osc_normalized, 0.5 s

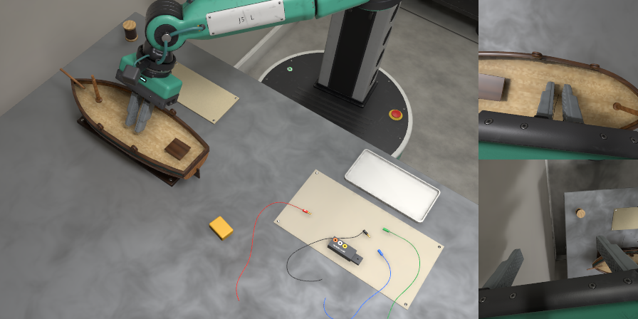R 525 -453 1158, 0 0 -100, 0 100 0, 110. L 792 -165 937, 43 -13 -89, -10 -99 9, 13. Camera 1273 316 1778, -50 -26 -83, -50 86 3

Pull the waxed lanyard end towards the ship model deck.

[0.000, 0.000, 0.000, 0.000, 0.000, 0.000, -1.00, -0.002, -0.004, 0.082, 0.003, 0.003, 0.000, 0.64]
